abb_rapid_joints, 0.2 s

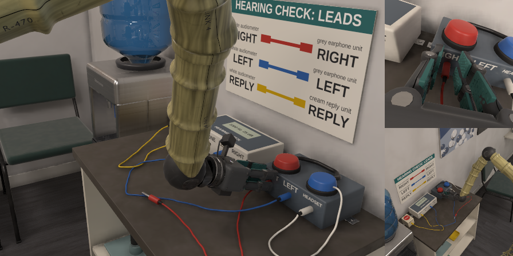R joints 117 30 13 106 12 62 152, 876 -414 59, 86 -36 -35, -39 -92 -1, 28. Torso joints 637. Camera 112 -747 516, 76 53 -38, 58 -81 1
MoveAbsJ [117.4,29.7,13.4,105.8,11.6,62.0,151.7], vmax, fine, tool0;
g_MoveTo 27.9;
Set_torso [637.2];

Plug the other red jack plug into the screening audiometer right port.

MoveAbsJ [119.4,30.7,12.7,108.0,9.9,60.8,151.1], vmax, fine, tool0;
